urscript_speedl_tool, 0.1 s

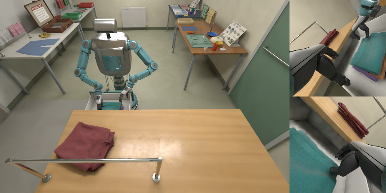R -460 1063 871, 0 99 -13, 1 -13 -99, 37, tips 16 21 124, 21 72 125, 4 74 125. L -216 976 908, -15 97 -21, 55 26 79, 88, tips 15 5 124, 21 -99 126, 4 -98 126. Base. Camera 1793, 0 72 70, 100 1 0

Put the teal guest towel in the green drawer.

speedl(in_tool([0.000, 0.003, 0.049, 0.04, 0.00, 0.04]), a=5) # right
rq_move(155) # right
set_thumb([0.000, 0.000, 0.000]) # right
set_index([0.000, 0.000, 0.000]) # right
set_middle([0.000, 0.000, 0.000]) # right
speedl(in_tool([0.000, 0.000, 0.000, 0.00, 0.00, 0.00]), a=5) # left
rq_move(22) # left
set_thumb([0.000, 0.000, 0.000]) # left
set_index([0.000, 0.000, 0.000]) # left
set_middle([0.000, 0.000, 0.000]) # left
set_base([0.000, 0.000, 0.00])
